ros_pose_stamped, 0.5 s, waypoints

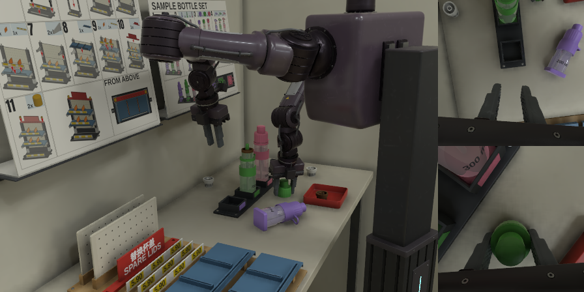R 386 -81 18, 21 -11 -97, -43 -90 1, 49. L 400 209 253, 5 -23 -97, -98 -20 0, 28. Base. Camera -659 1030 632, 75 -59 -28, -63 -78 -3
right_pose: {position: {x: 0.3863, y: -0.0814, z: 0.0183}, orientation: {x: 0.969, y: -0.216, z: 0.116, w: 0.029}}
right_gripper: {position: 0.0494}
left_pose: {position: {x: 0.3995, y: 0.2088, z: 0.2530}, orientation: {x: 0.769, y: -0.628, z: 0.092, w: 0.072}}
left_gripper: {position: 0.0284}
base: {forward: 0.0000, left: 0.0000, turn_left: 0.000}

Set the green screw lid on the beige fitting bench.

right_pose: {position: {x: 0.3863, y: -0.0812, z: 0.0176}, orientation: {x: 0.969, y: -0.216, z: 0.115, w: 0.028}}
right_gripper: {position: 0.0664}
left_pose: {position: {x: 0.3999, y: 0.2087, z: 0.2528}, orientation: {x: 0.770, y: -0.628, z: 0.092, w: 0.073}}
